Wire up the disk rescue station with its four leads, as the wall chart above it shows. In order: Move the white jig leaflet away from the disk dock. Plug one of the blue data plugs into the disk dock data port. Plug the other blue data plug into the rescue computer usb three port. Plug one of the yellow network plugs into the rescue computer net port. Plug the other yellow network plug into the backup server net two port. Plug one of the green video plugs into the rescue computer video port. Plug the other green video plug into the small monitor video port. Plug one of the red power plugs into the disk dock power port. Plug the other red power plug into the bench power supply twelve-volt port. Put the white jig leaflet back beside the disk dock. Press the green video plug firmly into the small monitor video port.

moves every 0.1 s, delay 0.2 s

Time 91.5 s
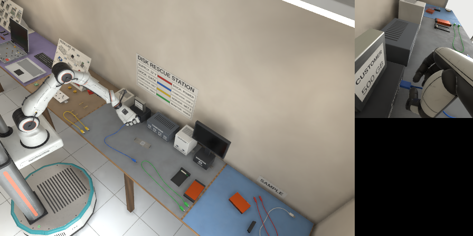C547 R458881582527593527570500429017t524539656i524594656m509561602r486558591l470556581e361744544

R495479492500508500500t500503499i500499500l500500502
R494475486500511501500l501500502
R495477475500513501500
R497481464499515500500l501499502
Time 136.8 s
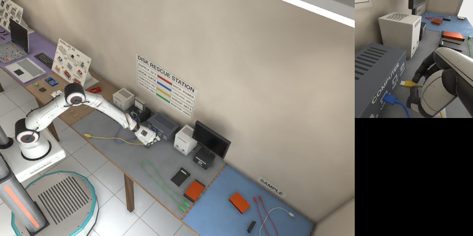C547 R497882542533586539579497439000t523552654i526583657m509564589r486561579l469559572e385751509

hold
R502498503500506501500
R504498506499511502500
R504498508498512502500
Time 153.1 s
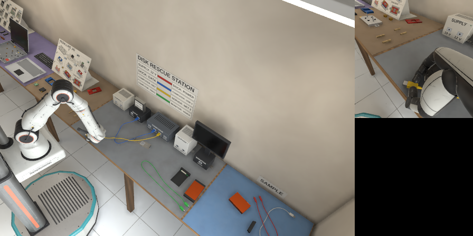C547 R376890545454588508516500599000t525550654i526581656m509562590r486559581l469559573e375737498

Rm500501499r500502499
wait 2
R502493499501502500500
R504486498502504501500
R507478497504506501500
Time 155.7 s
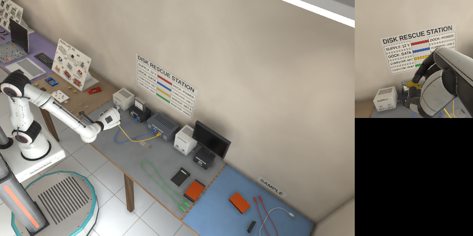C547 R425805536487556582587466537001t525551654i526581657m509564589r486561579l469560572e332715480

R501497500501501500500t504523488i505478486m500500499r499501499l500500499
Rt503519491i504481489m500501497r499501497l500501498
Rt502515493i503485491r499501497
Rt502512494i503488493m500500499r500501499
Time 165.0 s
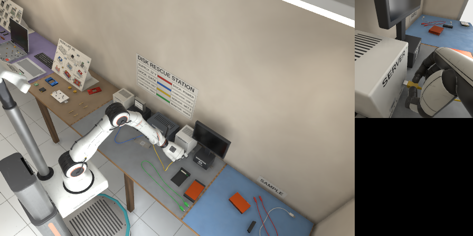C547 R547882511532588535578497437001t525550654i526581656m509564589r486562579l469559572e449745471

R497499497
R496499497t504527485
R497498499t503523488i505478487m500501499r500500499l500501500
R499498501t503519490i504482489m500501497r499501498l500501498
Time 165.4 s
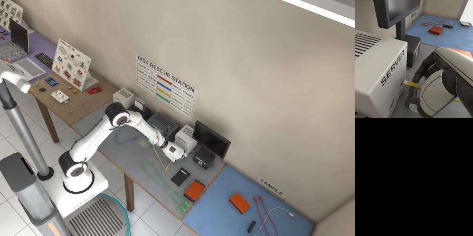C547 R546882511532588535578497437001t526550654i526581656m509564589r486562579l469559572e448744471

R501499502t502515493i503486492m500501497r499501497l500501498
R502500502t501512495i502488494m500500499r500501499l501500499
R502499502m500500501r500500501l501500501
R501499502t502514494i503487493m500499502
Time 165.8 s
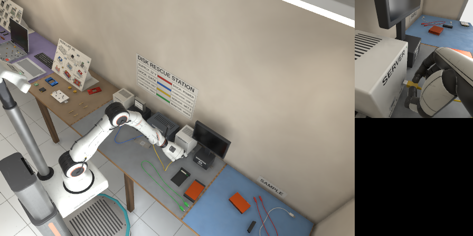C547 R546882512532588535578497437001t526550654i526581656m509565586r485562577l468560570e448744472

Rt502516492i503484491
Rt503519490i504482489m500500502l501499501
Rt503522489i504480488m500500501
Rt503526486i505476485r500499501
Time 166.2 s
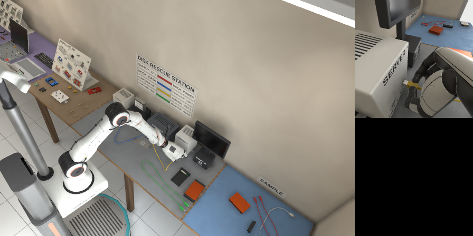C547 R546882512532588535578497437001t526550654i526581656m509564588r485562578l468560571e448745472

R499498499t504527485i506475484
R497498497
R496499496t503525486i505476484r500501499
R496499495t503523488i505478487
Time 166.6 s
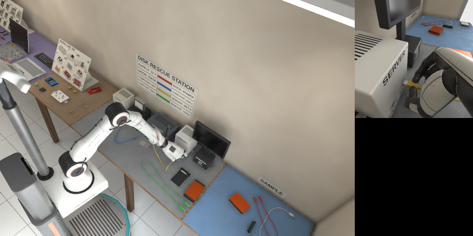C547 R546882511532588535578497437001t526550654i526581656m509564589r486561579l469559572e448744471

R494499490502499498500t503518491i504482490m500501498r500501498l500501499
R491500486504498497500t502514493i503486492l500501498
R493500490l500501499
Rt502516492i499484490m500499501r499500500l501500501
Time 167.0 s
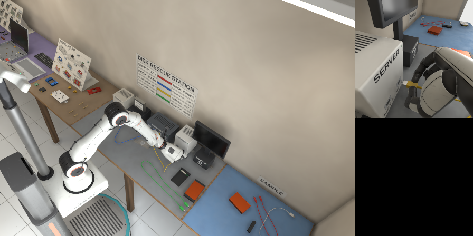C547 R543882508533586538579497439001t526551654i530580657m509565587r486562578l468560571e448742469

Rt503519491i502482489r499500501
Rt502515493i503486492
Rt502512495i501488494
Ri499488493
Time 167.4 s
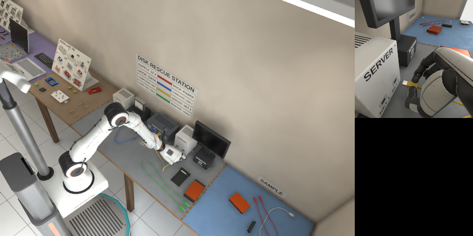C547 R543882507533586539579497439000t526551654i530581657m509564588r485562579l468560571e448742469

R500499500500500499500i501488493
hold
R500500500500501500500
R503499504499505502500
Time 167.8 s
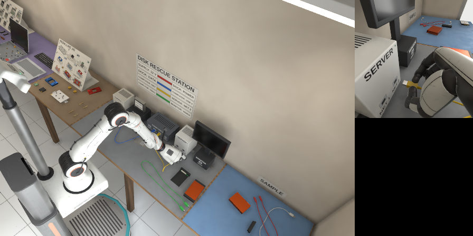C547 R543882507534586539579497439001t526550655i526581657m509564588r485562579l468560572e448742469

R505499510497509504500
R504500511497507504500t502514493i503487492m500500501l501499501
R502501506t502517492i503484491
R503499502t503520490i504481489
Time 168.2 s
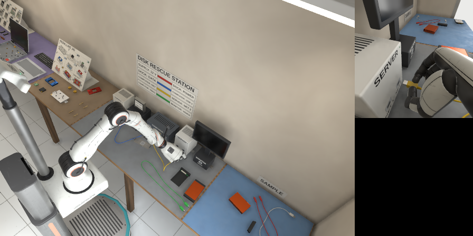C547 R545882510534588533573498432001t526550655i526581657m509564588r485562579l468560572e448744472

R502499502t503523488i505479487
R502499503t502521489i504481488m500500499l501500500
R502499503t502516492i503484491m500501498r500501498l500501499
R502499502t501512494i502488493
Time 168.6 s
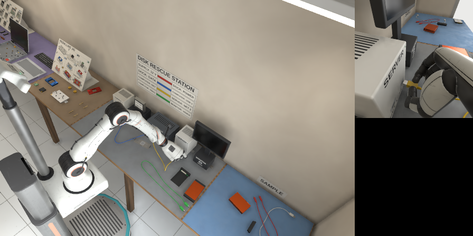C547 R546882512533588533573498432001t526550655i526581657m509564589r485562579l468559572e448745473

Rt502514493i503487492m500501500r500500499
Rt502517492i503484491m500499501r500499501
Rt503520490i504481489l501499501
Rt504523488i505478487m500499501
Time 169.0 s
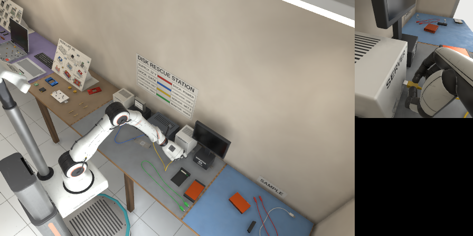C547 R546882512533588533573498432001t525550654i526581656m509564588r485561579l468560571e448746473

R500499500t504527485i505475484
R498499497
R496499497
R496499498t504524487i504477485
R498499500t503520490i503480488m500501498r500501498l500501499
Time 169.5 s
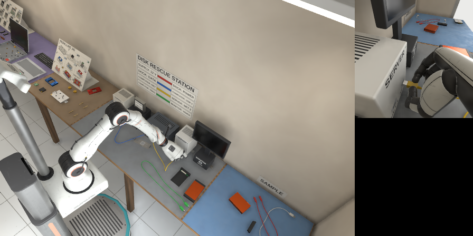C547 R546883511533588533573498432000t526551654i527581656m509564589r485561579l468559572e448745473

R500499502t502516492i502484491m500501497r500501497l500501498
R502499503t502512495i502488494m500501498r500501498
R502499503m500500501r499500500l501500500
R501499501r500500501l501499502
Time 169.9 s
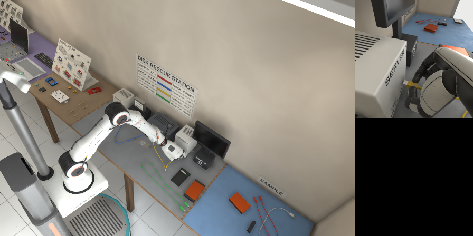C547 R546882512533588533573498432001t526550654i526581656m509565586r486562577l468560570e448745473

Rt502512494i502488493m500499502r500500502
Rt502515492i502485491
Rt502518491i503482490
Rt502517492i503484491l501500500
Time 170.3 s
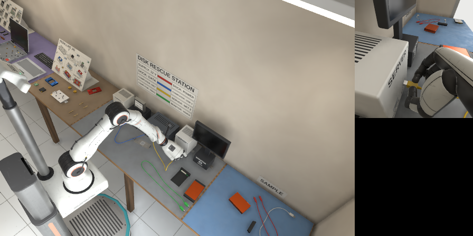C547 R546882512533588533573498432001t526550654i526581656m509564588r486562579l468559572e448746474

hold
R501499501500501500500t502512495i502488494r500500499
R503499504500503500500
R504499506500504500500t503515493i503486492
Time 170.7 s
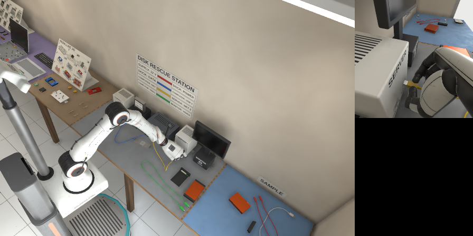C547 R546882513534588533573498431001t525550654i526581656m509564588r486562579l468560572e448746474

R505498508500504500500t503518491i503483490
R505497507500503500500t504520490i504481489
R505497507t505523489i505478487
R505498507t506525487i506476485r499500500
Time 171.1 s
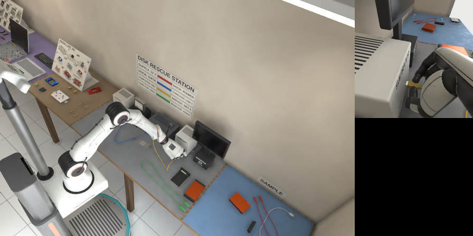C547 R547882514535588531569498427001t524551654i526581656m509564588r486562579l468559572e448747476

Rt506526486i506474483
hold
hold
R501498502500498500500
R500498499500495500500
